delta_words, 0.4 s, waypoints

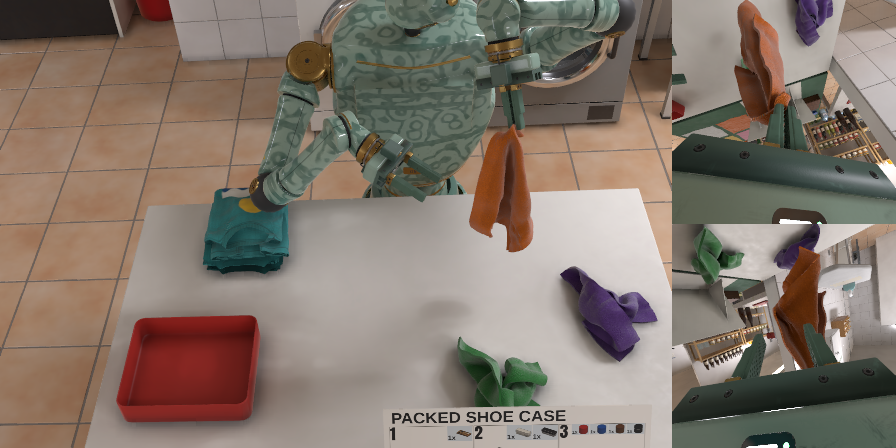R 94 1188 1285, 80 31 -52, 54 0 84, 52. L 257 1027 1269, 13 82 -55, 85 -38 -36, 4. Base. Camera 1455, -5 71 71, 100 8 0

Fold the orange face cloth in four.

R right 5 up 2 near 2 cw 2 close 3 L up 1 near 3 ccw 2 close 4 B500500500
